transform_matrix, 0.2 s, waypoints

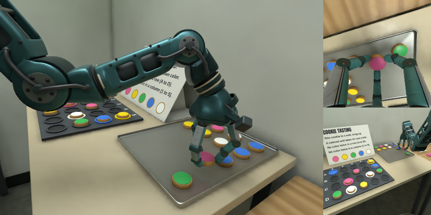R 489 -311 51, 0 0 -100, -57 82 0, 40, tips 0 -28 152, 25 14 152, -25 14 152. Base. Camera 140 -502 296, 67 66 -33, 72 -70 5
matrix: -0.820 -0.572 -0.001 0.489 -0.572 0.820 0.001 -0.311 0.000 0.001 -1.000 0.051; gripper: 0.040; thumb: 0.000 -0.028 0.152; index: 0.025 0.014 0.152; middle: -0.025 0.014 0.152
base: 0.000 0.000 0.000

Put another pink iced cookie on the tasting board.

matrix: -0.793 -0.609 -0.002 0.479 -0.609 0.793 0.001 -0.282 0.001 0.002 -1.000 0.058; gripper: 0.025; thumb: 0.000 -0.021 0.149; index: 0.015 0.009 0.148; middle: -0.015 0.009 0.148
